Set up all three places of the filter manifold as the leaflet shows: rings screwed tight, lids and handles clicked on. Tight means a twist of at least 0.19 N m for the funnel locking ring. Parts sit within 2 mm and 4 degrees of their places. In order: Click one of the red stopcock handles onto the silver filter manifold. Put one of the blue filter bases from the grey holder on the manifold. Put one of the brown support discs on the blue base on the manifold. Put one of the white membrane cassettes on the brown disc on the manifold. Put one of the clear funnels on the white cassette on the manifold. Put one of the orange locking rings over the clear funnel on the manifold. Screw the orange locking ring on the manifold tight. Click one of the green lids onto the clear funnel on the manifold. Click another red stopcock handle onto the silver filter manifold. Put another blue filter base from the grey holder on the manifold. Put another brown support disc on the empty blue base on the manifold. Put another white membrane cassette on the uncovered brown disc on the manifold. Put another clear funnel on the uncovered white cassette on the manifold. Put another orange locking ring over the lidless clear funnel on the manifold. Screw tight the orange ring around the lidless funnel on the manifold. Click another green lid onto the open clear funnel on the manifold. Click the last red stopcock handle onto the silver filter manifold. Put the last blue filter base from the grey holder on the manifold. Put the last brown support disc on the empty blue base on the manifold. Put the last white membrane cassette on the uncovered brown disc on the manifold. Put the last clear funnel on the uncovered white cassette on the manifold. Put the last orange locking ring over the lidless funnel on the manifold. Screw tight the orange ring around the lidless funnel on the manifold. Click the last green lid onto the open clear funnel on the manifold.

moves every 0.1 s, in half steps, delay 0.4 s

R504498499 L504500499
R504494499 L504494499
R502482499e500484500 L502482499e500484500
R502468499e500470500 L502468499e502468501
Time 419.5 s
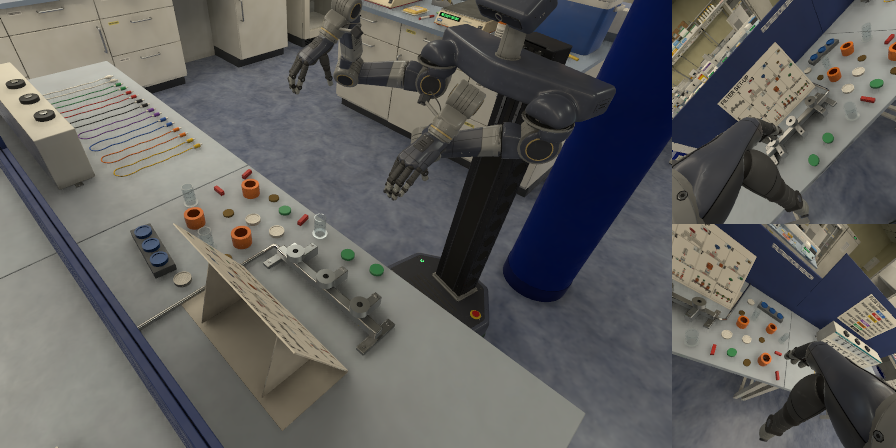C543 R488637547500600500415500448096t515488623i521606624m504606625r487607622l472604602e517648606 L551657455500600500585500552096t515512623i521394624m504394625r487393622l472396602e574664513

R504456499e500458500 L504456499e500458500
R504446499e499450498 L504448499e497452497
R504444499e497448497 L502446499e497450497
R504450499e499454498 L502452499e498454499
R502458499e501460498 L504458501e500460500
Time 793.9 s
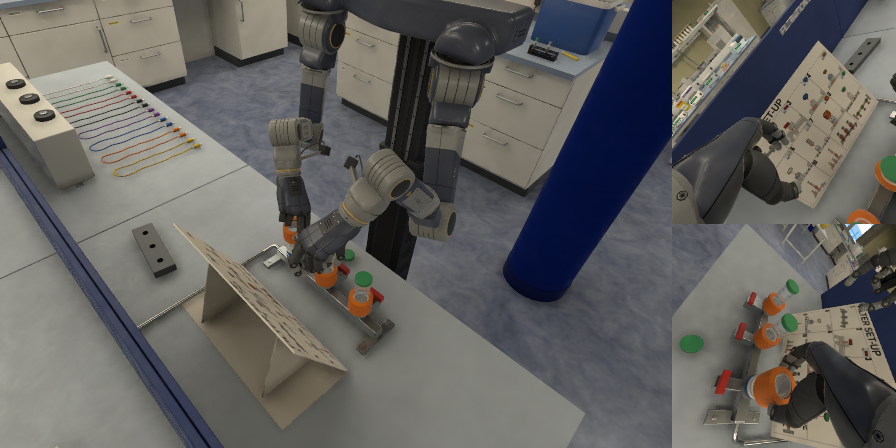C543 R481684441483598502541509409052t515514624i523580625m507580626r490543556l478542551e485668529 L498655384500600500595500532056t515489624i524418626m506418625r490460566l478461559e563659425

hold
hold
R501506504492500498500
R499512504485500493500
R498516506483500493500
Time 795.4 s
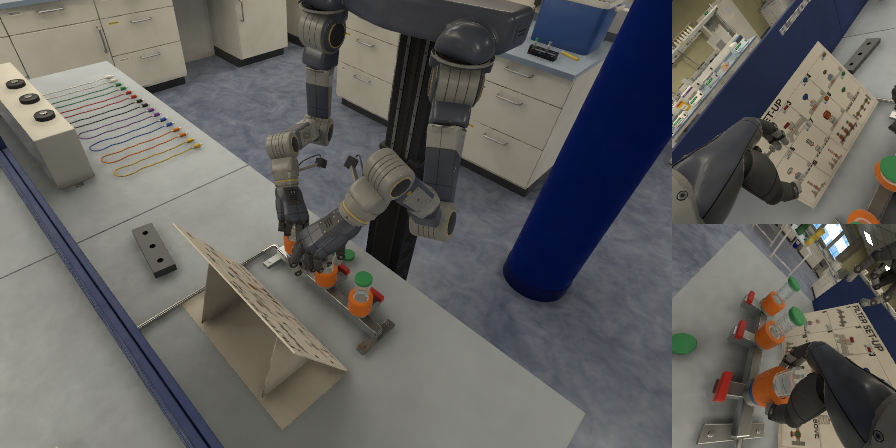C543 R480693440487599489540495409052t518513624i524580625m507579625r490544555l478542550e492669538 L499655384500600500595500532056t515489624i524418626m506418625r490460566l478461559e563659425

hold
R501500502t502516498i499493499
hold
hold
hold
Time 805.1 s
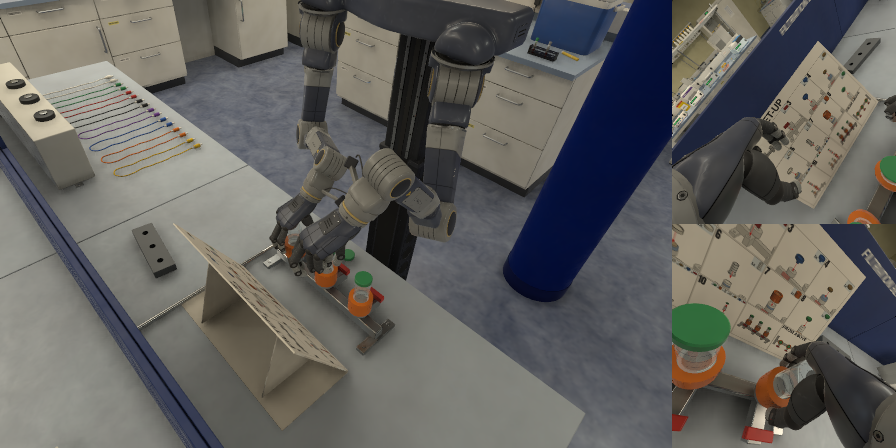C543 R481698441500600501421501439063t515508624i524585625m506586625r490540565l478539559e488669529 L498655384500600500595500532056t515489624i524418626m506418625r490460566l478461559e563659425

R501500502498406499500
R501500502498404499500
R499498502499400498500
R501498502501396498500
R501498502500394500500
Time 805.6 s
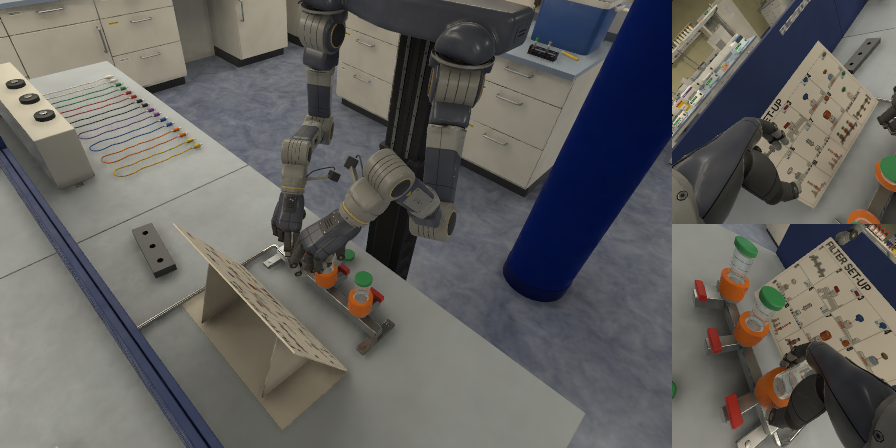C543 R481698440500600501506501400063t515508624i524585625m506586625r490540566l478539559e492670538 L499655384500600500595500532056t515489624i524418626m506418625r490460566l478461559e563659425

R501498504500394500500
R501498504502394499500
R501498504502396499500
R499498504501430498500
R499498504500474500500
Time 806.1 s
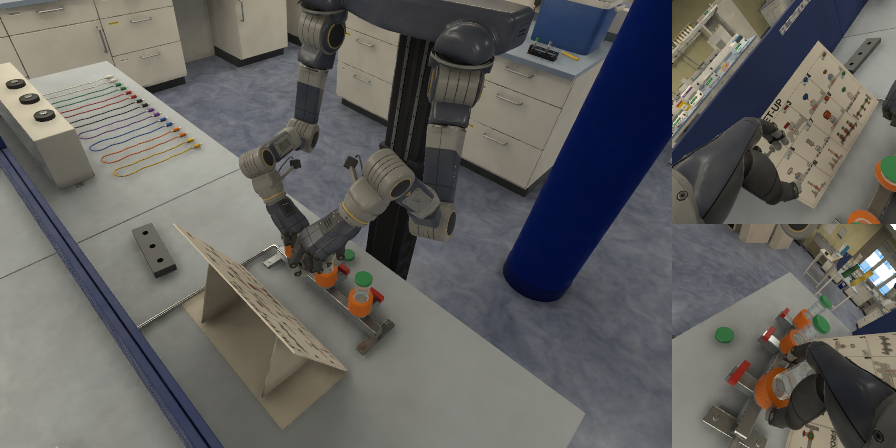C543 R481698440499600499581500441063t515508624i524585625m506586625r490540566l478539559e481667526 L498655384500600500595500532056t515489624i524418626m506418625r490460566l478461559e563659425

hold
R501498504500500500500
hold
hold
hold
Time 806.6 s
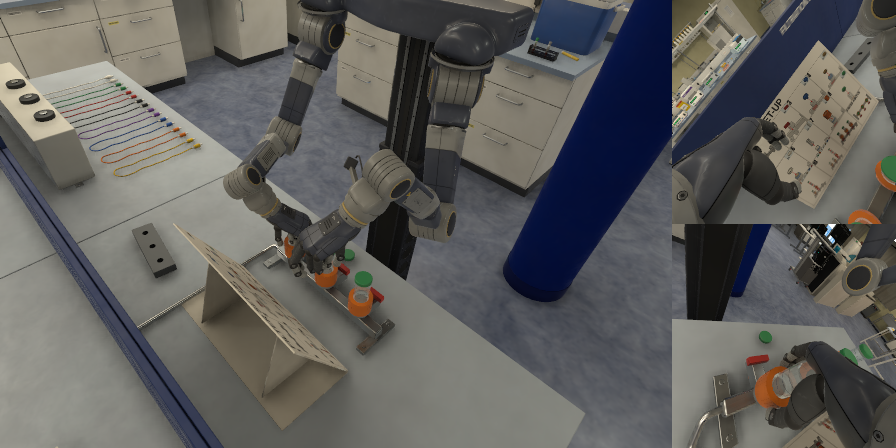C543 R481698441500600500600500499063t515508624i524585625m506586625r490540566l478539559e469660510 L499655384500600500595500532056t515489624i524418626m506418625r490460566l478461559e563659425

Rt500503500i500498500m500497500
Rt500511500i500489500m500489500
Rt500512500i500488500m500488500
Rt500504500i500499500m500499500
Rt501509499i500499499m500500498r500501498l501500498
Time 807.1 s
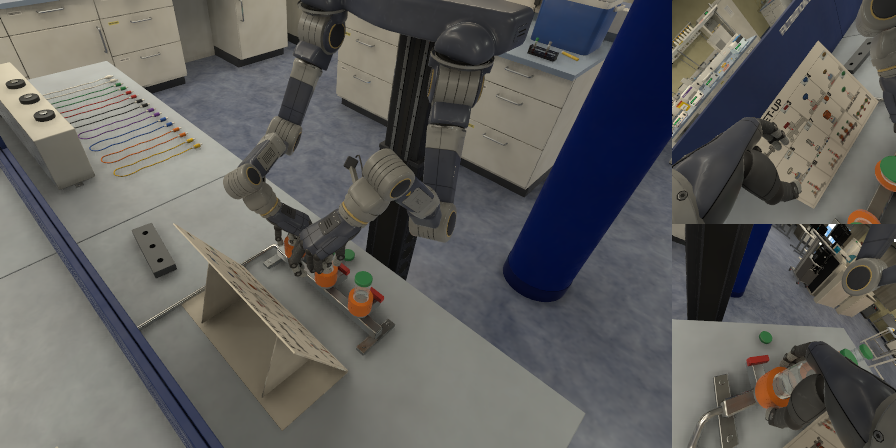C543 R481698441500600500600500499063t515508624i524585625m506585625r490540566l478539559e469659510 L498655384500600500595500532056t515489624i524418626m506418625r490460566l478461559e563659425

Rt501515498i499497499m500497498r500500497
Ri499495500m500495499r500500497l501500497
Rt501515498i499492499m500492499r500500497
R503498503500502500500r500500497l501500498
R504500501500536500500r500500497l500500498
R502500501500580500500r500500497l500500498
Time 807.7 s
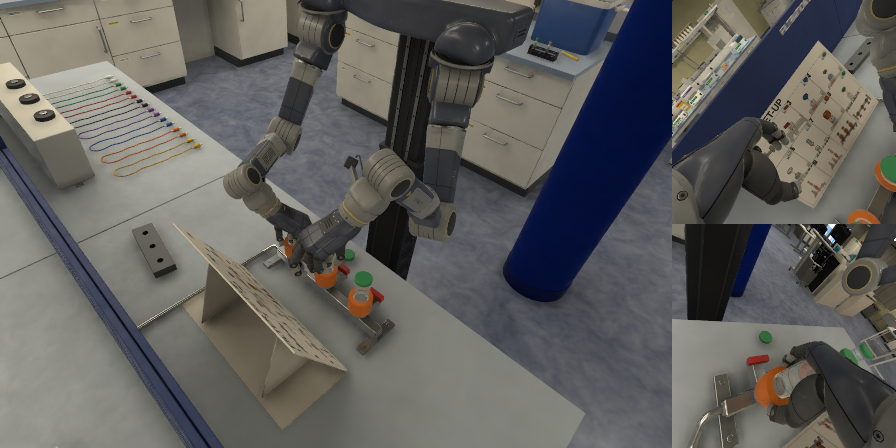C543 R481698441500600500600500499052t515513624i524581625m506580625r490540564l479539558e469659510 L498655384500600500595500532056t515489624i524418626m506418625r490460566l478461559e563659425

R501500502499602502500t501516498m500494499l500500498
R501500502499606502500r500501497l500501498
R502500501500606500500
R502500501500606500500
R499500502499604502500t503516498r499501499l500501499
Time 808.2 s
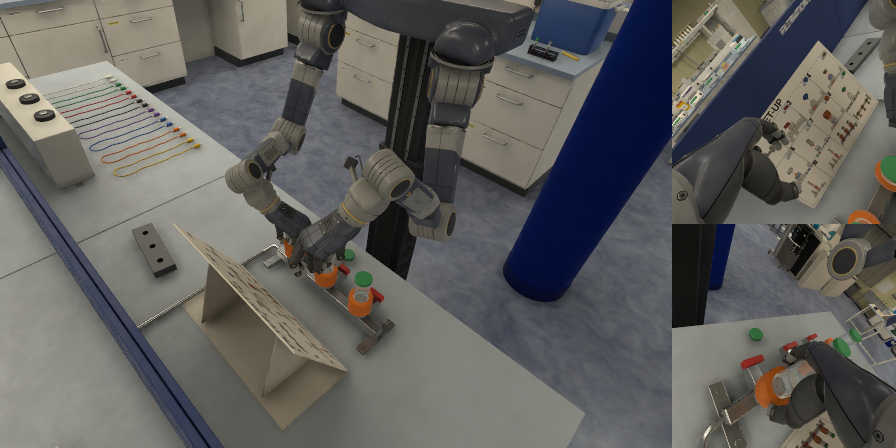C543 R481698440500600501595500470051t515513624i524579625m507579625r490540560l479539554e473663517 L498655384500600500595500532056t515489624i524418626m506418625r490460566l478461559e563659425

R499500502499600502500
R501500502499596502500
R501500502499594502500r500502499l500501499
R501500502499592502500
R501500502499592502500
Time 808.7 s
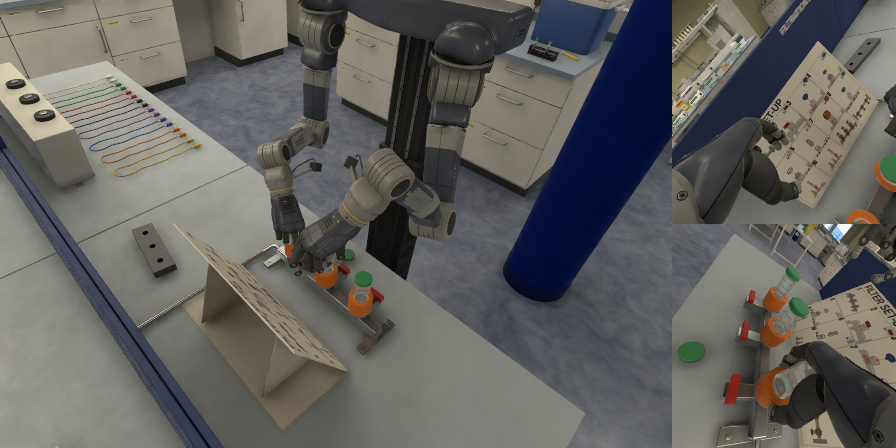C543 R481698441500600501526501404051t514513624i524579625m507579625r490541557l479541552e490669536 L499655384500600500595500532056t515489624i524418626m506418625r490460566l478461559e563659425

R500500500499594502500
R500500500500600500500
R499500502500604500500
R499500502501606502500
R499498502501600502500
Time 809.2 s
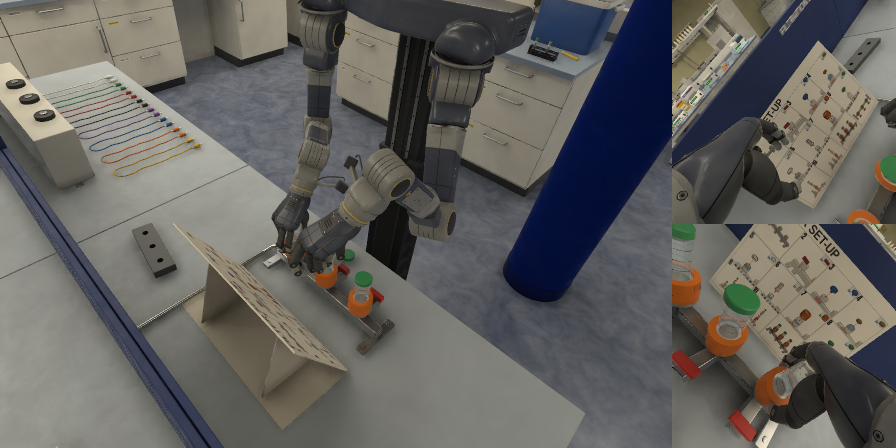C543 R481698441500600500442500419051t515513624i524580625m507579625r490543556l478542551e492670538 L498655384500600500595500532056t515489624i524418626m506418625r490460566l478461559e563659425

R499498502502562501500
R499498502502522501500
hold
hold
hold
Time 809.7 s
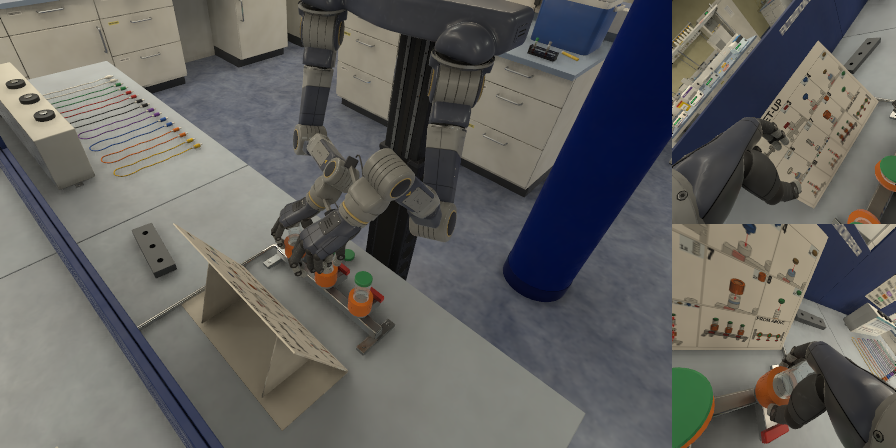C543 R481699441500600499400500500051t515513624i524580625m507579625r490543556l478542551e487666515 L499655384500600500595500532056t515489624i524418626m506418625r490460566l478461559e563659425

hold
hold
R498498501
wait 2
Rt501508499i500497500m500497499
Rt500499500i500499500m500499500
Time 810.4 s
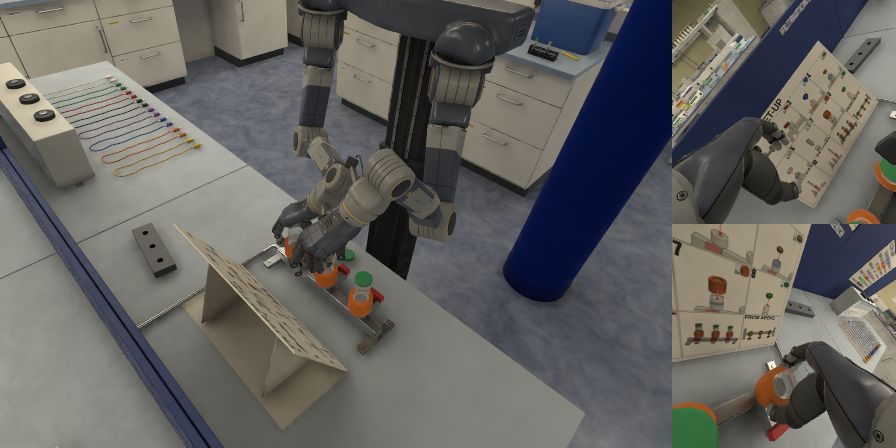C543 R481698441500600500400500510052t515513624i524580625m506579625r490543556l478542551e488665512 L499655384500600500595500532056t515489624i524418626m506418625r490460566l478461559e563659425

Rt500499500i500502500m500502500
Rt500498500i500503500m500503500
Rt500497500i500504500m500504500
Rt501497500i500503500m500504500
Ri500502500
Rm500502500r500498504l500498504
R501500504498476499500t500501500i500501500r500499503l500499503
R499500502499434498500t500501500r500498507l501498506
R499500504501404498500r500499504l501500503
